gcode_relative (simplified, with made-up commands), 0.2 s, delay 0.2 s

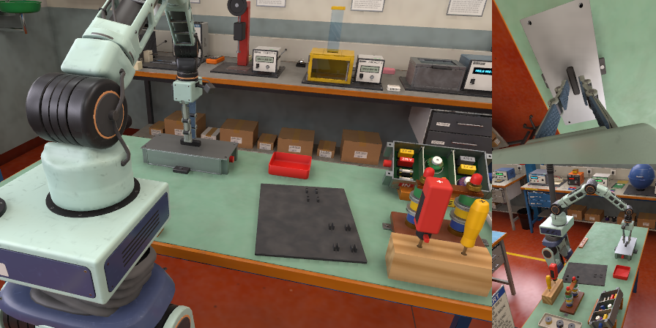R 614 67 98, 0 0 -100, -100 0 0, 26. Base. Camera -426 -371 555, 87 20 -45, 24 -97 3

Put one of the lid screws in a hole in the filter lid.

G91 G1 X-0.1 Y0.0 Z6.6
